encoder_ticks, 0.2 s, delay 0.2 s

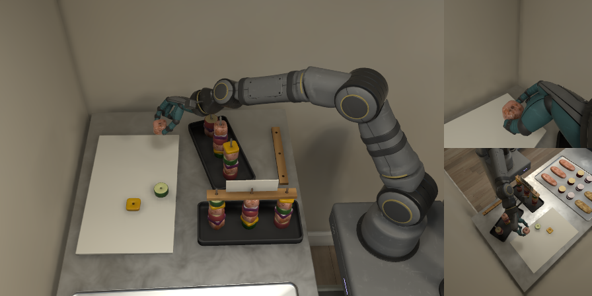R joints 40 30 10 89 41 11 6, 611 -264 158, 60 33 -73, 48 -87 0, 19, tips 13 17 104, 13 60 105, 6 38 53. Torso joints 532. Base. Camera 492 614 1055, -3 -66 -75, -100 3 1
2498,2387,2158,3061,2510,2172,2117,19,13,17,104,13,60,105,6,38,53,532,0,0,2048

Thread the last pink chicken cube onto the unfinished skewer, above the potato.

2777,2333,2275,3086,2595,2327,1898,5,14,30,101,15,48,102,6,37,54,532,0,0,2048
